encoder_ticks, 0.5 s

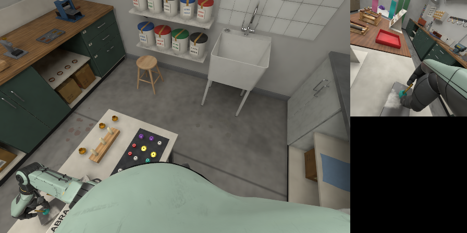R joints -53 35 47 37 -69 -61, 351 578 81, -15 -4 -99, -30 95 1, 20, tips 19 29 149, 20 83 150, 8 52 89, -14 49 80. Torso joints 841. Base. Camera 98 -23 953, 53 -18 -83, -32 -95 0
1447,2446,2584,2473,1262,1349,20,19,29,149,20,83,150,8,52,89,-14,49,80,841,0,0,2048

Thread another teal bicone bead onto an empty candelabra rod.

1464,2395,2870,2444,1065,1488,24,19,26,149,20,86,150,8,53,89,-14,49,79,841,0,0,2048
